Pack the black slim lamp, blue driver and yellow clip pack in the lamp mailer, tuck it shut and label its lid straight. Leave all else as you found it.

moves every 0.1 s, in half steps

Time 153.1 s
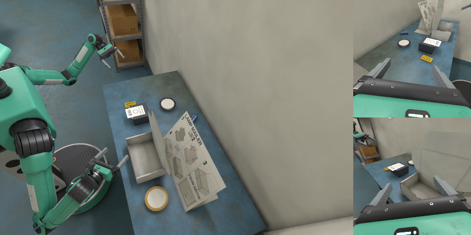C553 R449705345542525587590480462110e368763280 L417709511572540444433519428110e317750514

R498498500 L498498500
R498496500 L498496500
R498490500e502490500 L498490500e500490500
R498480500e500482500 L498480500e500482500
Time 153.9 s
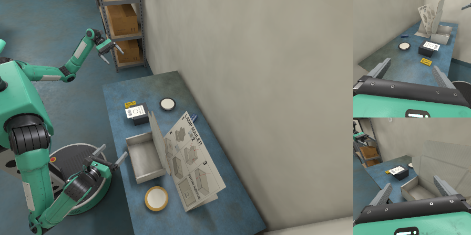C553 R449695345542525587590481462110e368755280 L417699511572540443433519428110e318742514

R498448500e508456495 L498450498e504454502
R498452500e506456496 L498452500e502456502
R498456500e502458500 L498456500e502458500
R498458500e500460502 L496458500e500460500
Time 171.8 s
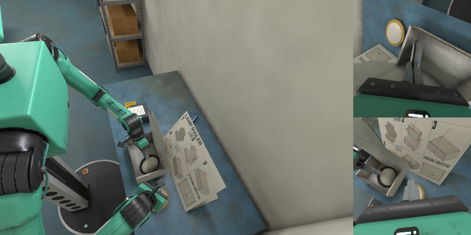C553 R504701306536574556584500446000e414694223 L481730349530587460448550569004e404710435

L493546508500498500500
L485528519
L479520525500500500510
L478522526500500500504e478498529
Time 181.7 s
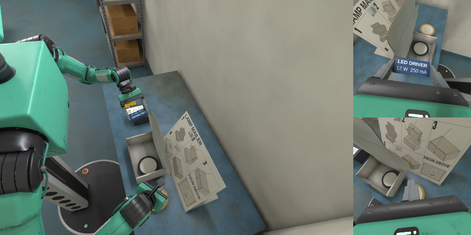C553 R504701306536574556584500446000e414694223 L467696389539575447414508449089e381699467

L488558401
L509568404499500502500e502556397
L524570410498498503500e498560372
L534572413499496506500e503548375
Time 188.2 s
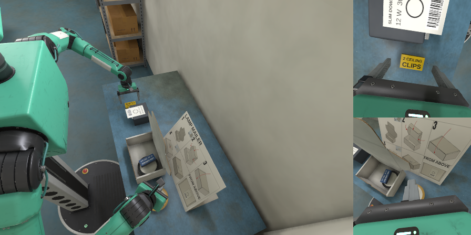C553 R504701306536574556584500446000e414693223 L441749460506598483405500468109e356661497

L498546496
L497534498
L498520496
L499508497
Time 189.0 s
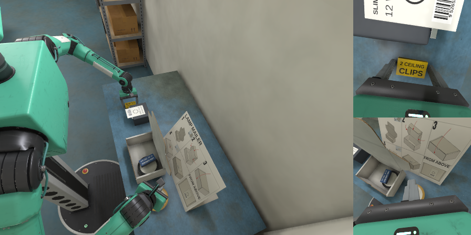C553 R504701306536574556584500446000e414693223 L440758459505598483405500468075e356666494

hold
hold
hold
L498496499
L498484499
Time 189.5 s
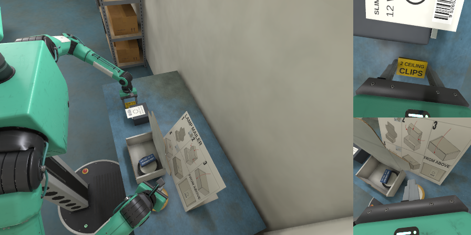C553 R504701306536574556584500446000e414693223 L440757459505598483405500468073e356666494

L497466501
L497446501
L497432501
L497442498
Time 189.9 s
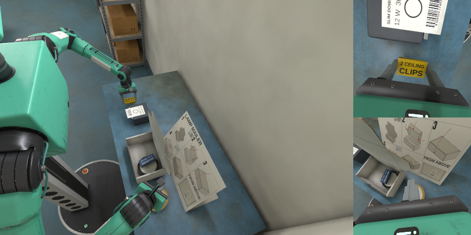C553 R504701306536574556584500446000e414693223 L440745460506598483405500468073e355660498

L498460499
L497480501
L498492499
Le505496503
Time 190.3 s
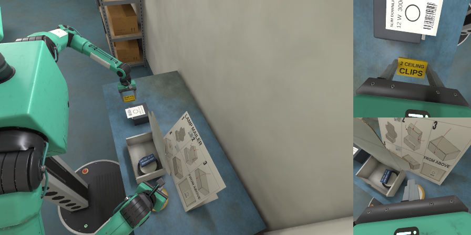C553 R504701306536574556584500446000e414693223 L440742460505598483405500468073e355657499

hold
hold
L502482492
L507466481495496497500
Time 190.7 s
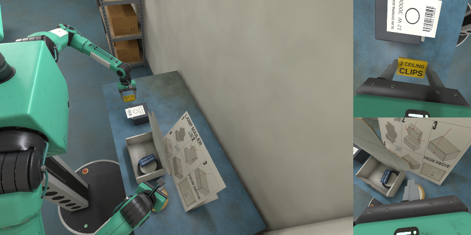C553 R504701306536574556584500446000e414694223 L441739458506598482405500468073e356656500

L518456448483490493500
L530450416474484489500
L540454396469480486500
L542462383462480485500
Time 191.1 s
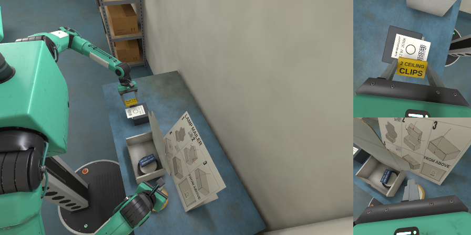C553 R504701306536574556584500446000e414694223 L448730439517592464410500456073e356659498

L542468379461484484500
L540472380463486483500
L535478379468490488500
L532480377470498492500
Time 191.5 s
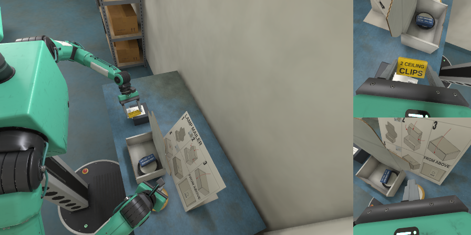C553 R504701306536574556584500446000e414694223 L457724412530577444414495449073e359675490

L526486376480508498500
L521494380495518504500e583574444
L519502391517528510500
L520508401539534513500
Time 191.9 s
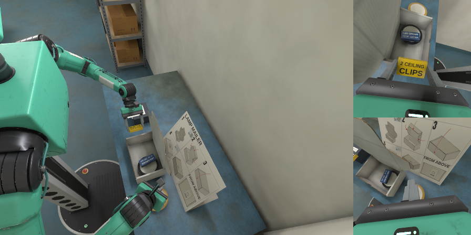C553 R504701306536574556584500446000e414694223 L462724387516580442407492463073e377691477

L527512414554532510500
L532512424559526506500
L533512438552518502500
L526518455540512502500
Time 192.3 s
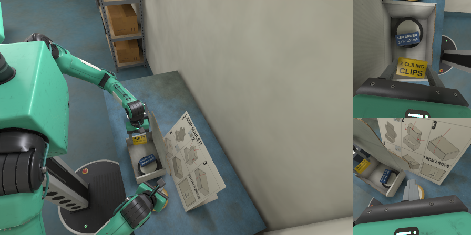C553 R504701306536574556584500446000e414694223 L470728371504597477402499479073e411698458

L512534475522506501500
L502548492e504504486
L497562501e484508500
L498568503e479512500
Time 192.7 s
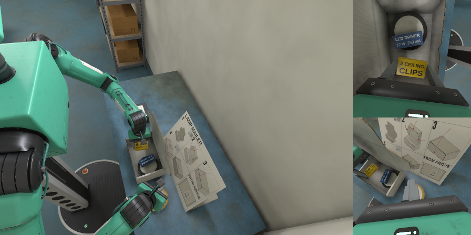C553 R504701306536574556584500446000e414694223 L471740369503598483402500480073e415699452

L499572502e480512495
L500568500e482512494
L497556501e487510495
L496542502
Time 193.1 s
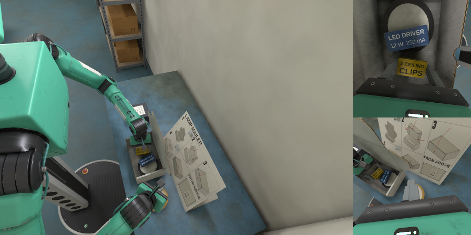C553 R504701306536574556584500446000e414694223 L471753369503598483402500480073e412701450

L499524502
L499510502
L497504501
L497502501500500500516
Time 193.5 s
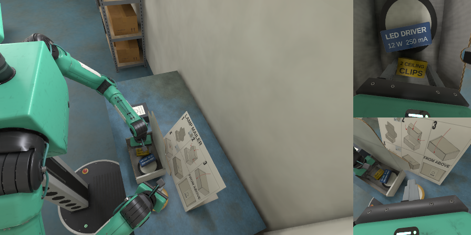C553 R504701306536574556584500446000e414694223 L471757369503598483402500480074e410702450

hold
hold
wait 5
L498500503
L497500505
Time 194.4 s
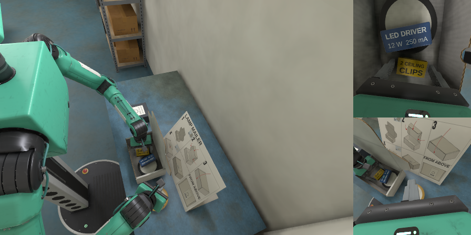C553 R504701306536574556584500446000e414694223 L471757369503598483402500480089e410702450

hold
L497498501
hold
L497494501
L497478501
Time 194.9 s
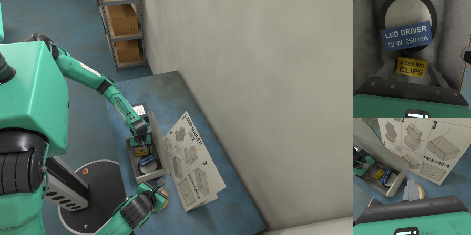C553 R504701306536574556584500446000e414694223 L471757369503598483402500480089e410702450

L499458502
L499432502
L497412501e526482511
L497404501e532478509
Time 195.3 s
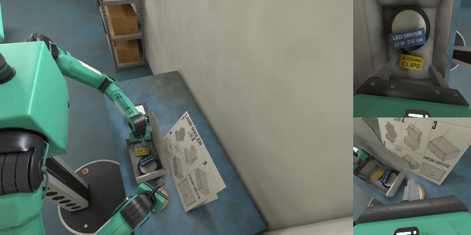C553 R504701306536574556584500446000e414694223 L471742369504598483402500480089e413700452

L497410501e528482504
L499424502492500498500e514488508
L502436501482498494500e494494518
L508426502465498484500e467496537
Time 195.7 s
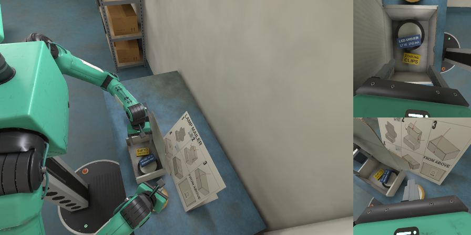C553 R504701306536574556584500446000e414694223 L472725369506597476402501479089e416697454

L511408504451498474460e443496550
L510400510448496465460e430496552
L507402511456498465460
L503412511470500480467
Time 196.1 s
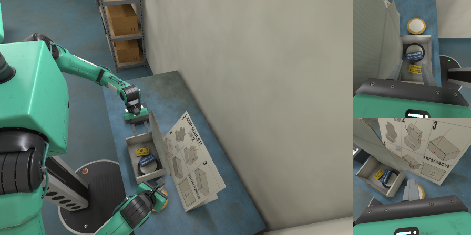C553 R504701306536574556584500446000e414694223 L474704371527579445405516475040e403696465

L505422512479502497500
L524412511473500507500
L541398512462494510500
L553404512453492505500
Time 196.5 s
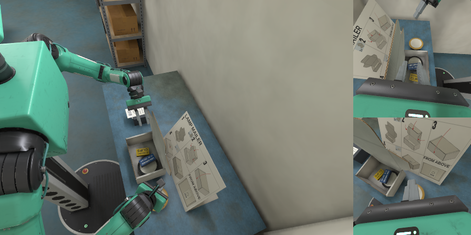C553 R504701306536574556584500446000e414694223 L480684374527566430405507470026e406693467

L555424513454492499500
L546460513467492497500
L532492509483496497500
L516504505492498498500
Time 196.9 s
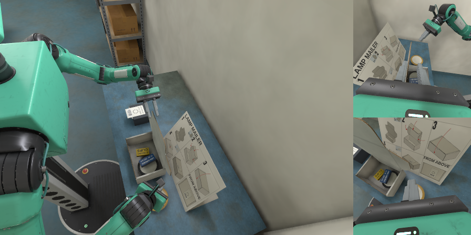C553 R504701306536574556584500446000e414694223 L490674376531546417406500465026e406695465

hold
hold
hold
hold
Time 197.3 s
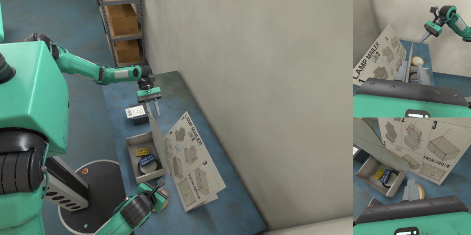C553 R504701306536574556584500446000e414694223 L491675376532545417407500464026e405696464

L497520501
L497540501
L497544501
L497538501500500500474
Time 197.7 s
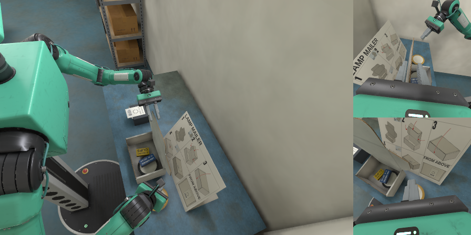C553 R504701306536574556584500446000e414694223 L491682376532545417407500464026e401698463

L497524501
L497510501502500497500
L494504499508500479500
L489506498516500461500
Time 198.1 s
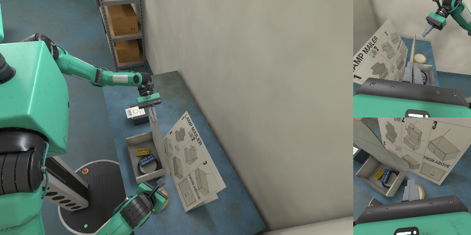C553 R504701306536574556584500446000e414694223 L491685376535545418407507464003e398699463

L484512495520500445500
L482518494524500435500
L482526494528500428500
L482534494529502422500e420508502
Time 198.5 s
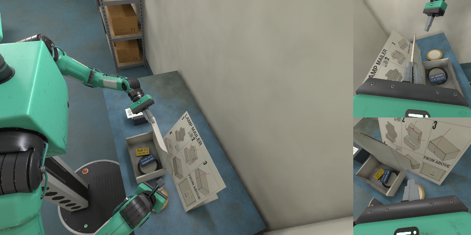C553 R504701306536574556584500446000e414694223 L487688375556538426422556470002e385702463

L479540492531502414500e416500509
L477546491533502411500e427490518
L481546493532502417500e462476534
L489548496531502423500
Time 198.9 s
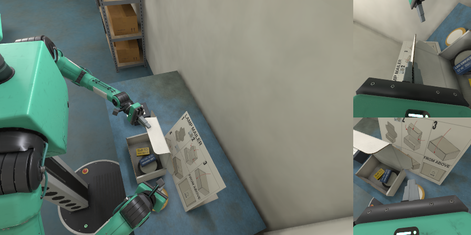C553 R504701306536574556584500446000e414694223 L483696373573511433476597490002e370700466

L496546500521502443500
L501544503515502467514
L502544504508502486500
L505542503503500499515
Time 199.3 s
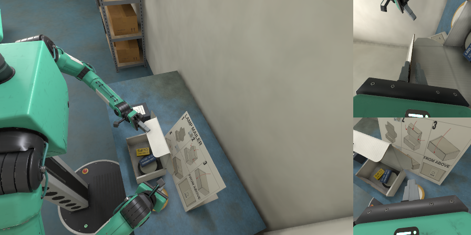C553 R504701306536574556584500446000e414694223 L483705373574495433509600503017e375696472

L509530505
L507524504
L505516503
hold
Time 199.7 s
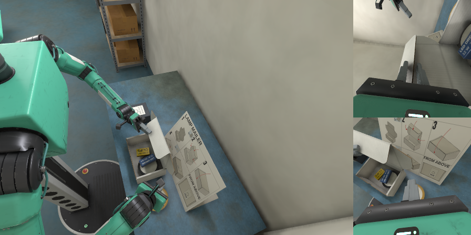C553 R504701306536574556584500446000e414694223 L485710374574496433509600503022e377696472

L499502502
hold
R499498502499502502500 L497500501499500502514
R501500510498504508500 L489492498497500510500
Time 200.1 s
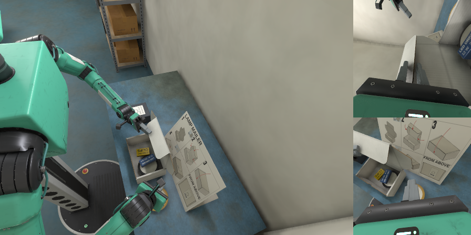C553 R504701306536575555583501445000e415694223 L485710374574496433507600502022e377695472

R505500519498504515500 L477482496493500519500
R512496528502504529500 L458464497488500532500
R515490530507498539532e584508530 L444448497484500544500
R513482521513482529500e568502523 L432440505483500546500
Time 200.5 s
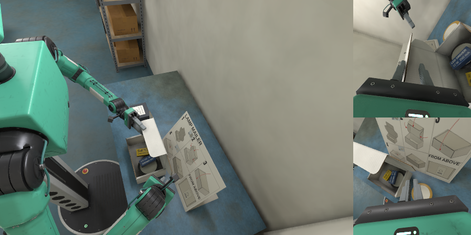C553 R507700312518579558581521446019e428695228 L475701373573510432480598492036e365698469

R509482512518464513500e545494510 L428440512483500541500
R507490511520456493500e527496506 L428450516487500534500
R511502518519456479500e513504510 L438466520490498529500
R514514527517460466500e506512517 L462486522495496525500
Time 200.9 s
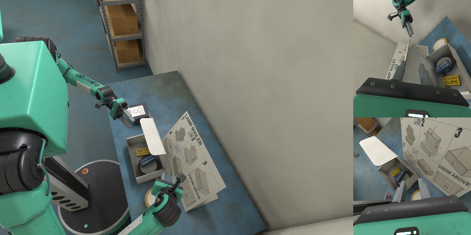C553 R509699314503571571594522474032e435695230 L462693377570521432458589484036e349696467

R517520531513464461500e500516521 L488508525499494525500
R515520525507476467500 L508528535503486539500
R512516516505488480500 L520542546505478551496e519530467
R505510507 L523546552504472558500e539532469
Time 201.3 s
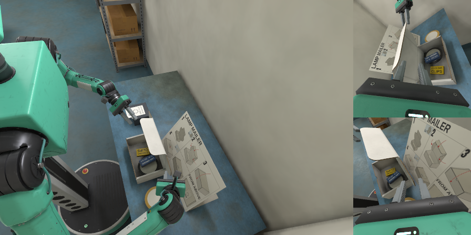C553 R513704320504565576600501495032e435698234 L463700386566546441432570478032e348699462

R502502501499500497500 L523544555503468559500e554532471
L524538558503466559500e564528477
L524530562500464556500e569522485
L519510562492464546500e552512493
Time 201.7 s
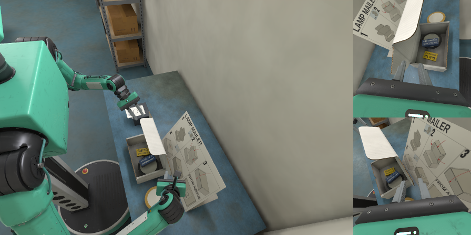C553 R513704320504565576600500494032e435698234 L469707399554572456417535457032e361704458

L518492561480464535500e534506497
L521480556464468523500
L525478549454472512500
L523488536464480507500
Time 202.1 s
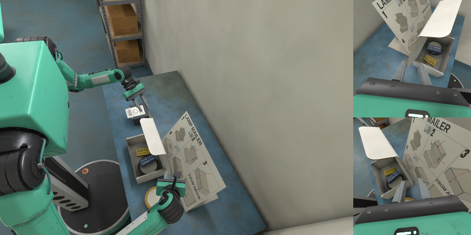C553 R513704320504565576600500494032e435698234 L474704411553567448426506433032e363706456

L519504523478486506500
L511506509491492504500
L502500501497498501500
L497498501
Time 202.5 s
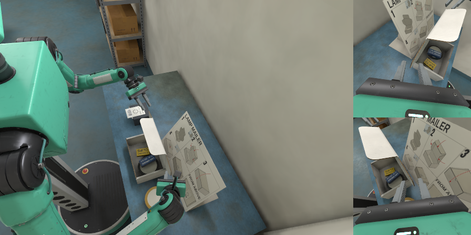C553 R513704320504565576600500494032e435698234 L476704413554565446429500429032e363707454

hold
R496500502 L498502499
R494512515 L507512488
R491526527 L515524474
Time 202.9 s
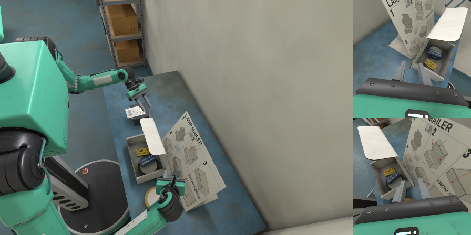C553 R513706322504565576600500494032e434699234 L478707411554565446429500429032e364707454

R493532533 L520528470500502500500
R493528533500504500468 L516526472500498500468
R474516517500516500500 L491516472500484500500
R448504502500532500500e417518500 L463504465500468500500
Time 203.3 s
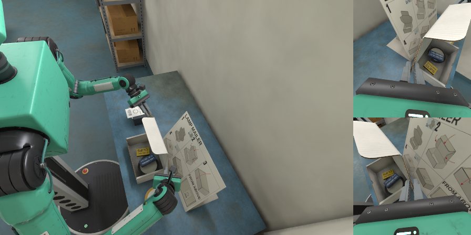C553 R509711328510565575599500486004e430702237 L479711404557565450435499424004e364710447

R439500502500554500500e383530518 L457500459501446498500
R450500506498572499500e370538549 L468500463501428498500e428530324
R463498511499566502500e389538572 L481498466500434500500e449518288
R478498515501550503520e418530577 L492498474497450501520e468496292
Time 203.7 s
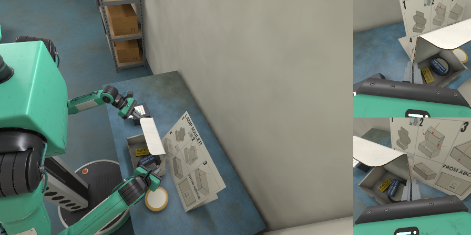C553 R499711329544565562581499442002e404709247 L472711397574565483477501403004e349715412

R488500514501530503500 L498500483497470501500e485486350
R490498513500512500500 L498500487500488500500e495486414
R485500514496496502500 L497500485501504503500e503492451
R479500516495484504510 L494500478501516505510e516496468
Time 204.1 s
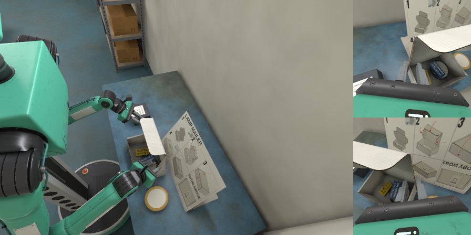C553 R496712332547567558578499437032e398712254 L472712393574566487483500401032e347712388

R478498517495464504500 L493500475502534508500e528506491
R476498518493446505513 L493498473502554508514e541520545
R475498515494428503500e605468431 L493498473503572506500e558530608
R477500512492414502500e620462440 L490500481503586506500e576528641
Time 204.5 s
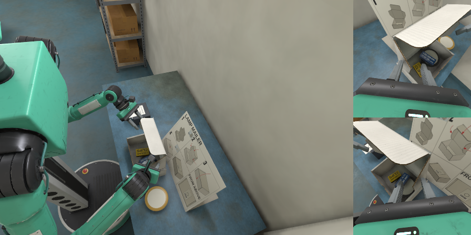C553 R491712334516571568597499478046e414707242 L470712387558571460442501418047e356716397

R484500507493406500500e632460463 L492500493504594505500
R496498502493404500500e635462490 L496500502504596505500
R512496500496410500500 L507498511503592502500e616482643
R524496502500424500460 L518496517502578501460e611462655
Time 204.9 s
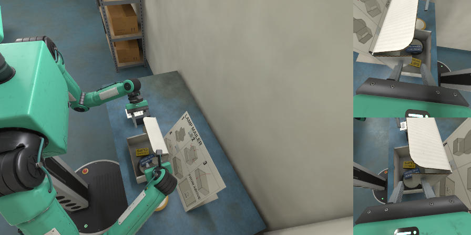C553 R493712334471574560590500544045e442699239 L472712388518573435403501474045e378716428

R526498508500454500460 L522496517499546502460e579464603
R520498514500492500460 L519498511499508502466e533486531
R502498508500542500476 L507496500500458500500e466512475
R494496499500584500500e407526474 L497496498501416498500
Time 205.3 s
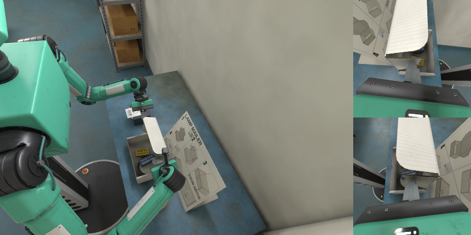C553 R497712336476575562594501535000e448698242 L476712390524574437407499464000e384713439

R499496490500598500500 L494496506499402497500
R513498489500592500540e401530500 L501496519499408497540
R527500493500560500540e445524515 L513500529498442499540
R534500497500524500540 L521500531500478500540
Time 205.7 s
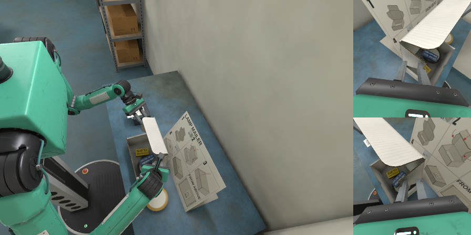C553 R500711334512574566598500482032e429703240 L476711394553573458438500422038e367717422

R532500505502494497540 L526500522502506497540
R523498511502474492528 L523498509504526493500
R510494522502452489500 L519494495505548491500
R502492529502436485500e574482515 L517492482509564489500
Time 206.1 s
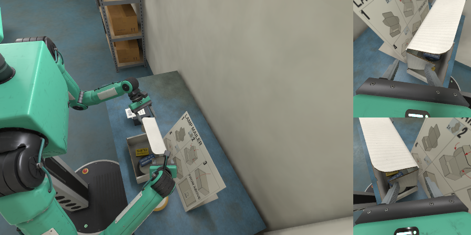C553 R505711337498573568599494509068e438701241 L482711394544572447419506441067e375716431

R499492530500436484500e570484522 L516492480510564487500
R490494525500444484500e557486521 L509494480511556488500
R471500506504462477500 L482500480513540482500
R451508488508480470488 L455508478513522473488
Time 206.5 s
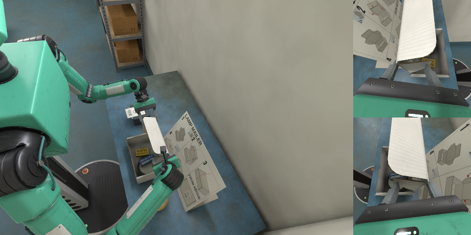C553 R502711340485574565587479544068e448698243 L482711390532573440405521476068e385712441

R442514480510490462500 L443514479516510465500
R448518479513492457484 L447520481517508459487
R454526483515494458500e403500456 L453528485517506459500
R458532485512498463500e403498464 L457532487516504465500
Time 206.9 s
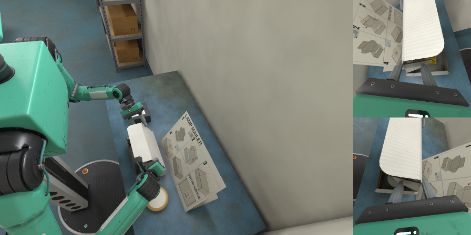C553 R490716336504569572573449546047e429698231 L470716386550569447415551486047e364712442

R460532486509498473500e418492471 L460532486512504475500
R463530488503496483500 L462532485509504484500
R465530489492486491500 L466532487511514497500
R469528489482476499504 L469528489514524512504
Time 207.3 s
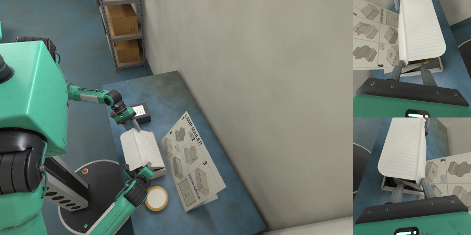C553 R482723333506570571562442552047e417695225 L462723383551569449419558498047e350709442

R473522487473470514500 L472520493511530529500
R474514485469470530520 L471514495503530543522
R477496484471480550500e586500527 L470498499490518557500
R479482481472492565521e582506538 L471484502479506569540
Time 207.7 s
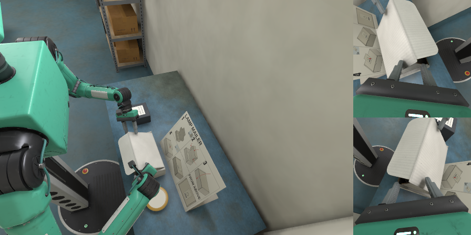C553 R477725329473580554564473572078e433694227 L456724382515579441404527512047e365709449

R482472483473496570500e576506544 L476474502475502571540
R488468489475498567521 L482470503475502567540e571498504
R496474495482498547500e553498533 L492476502482502547536e553490517
R498486499489498526500e538492515 L496486502491500527500e534490517
